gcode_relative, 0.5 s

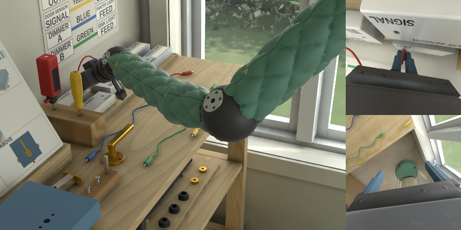R 637 -68 341, 0 0 -100, 0 -100 0, 110. L 992 390 63, 82 3 -57, -4 100 0, 11. Camera -252 1356 795, 59 -65 -48, -75 -66 -2

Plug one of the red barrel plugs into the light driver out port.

T1 G91 G1 X0.0 Y-0.1 Z0.0
T2 G91 G1 X0.1 Y-0.1 Z-4.8 A0.0 B0.0 C0.0 S0.2
